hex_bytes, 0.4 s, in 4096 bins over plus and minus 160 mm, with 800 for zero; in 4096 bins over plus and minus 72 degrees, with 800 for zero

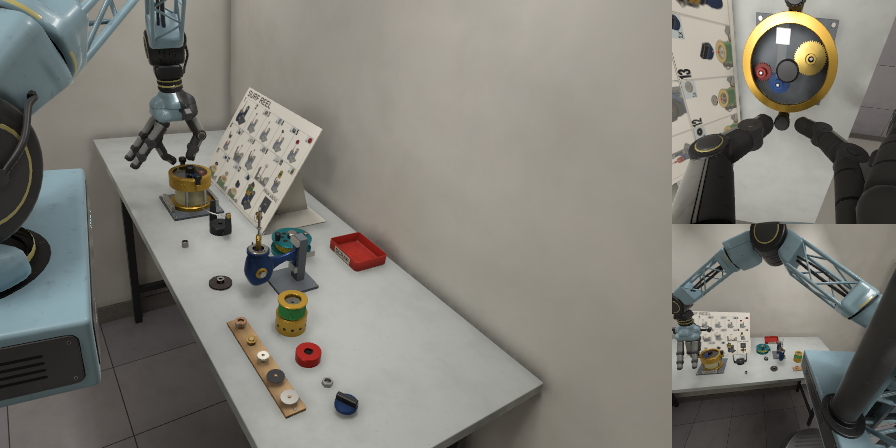R -368 479 1211, 8 100 6, -81 10 -58, 26, tips 0 -25 176, 30 125 157, 0 23 178, -30 123 159. Camera 603, 5 47 88, 99 -11 0

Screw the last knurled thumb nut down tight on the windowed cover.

8087FB801800809858E6E80084F7FF8008008008007C17F9800800800
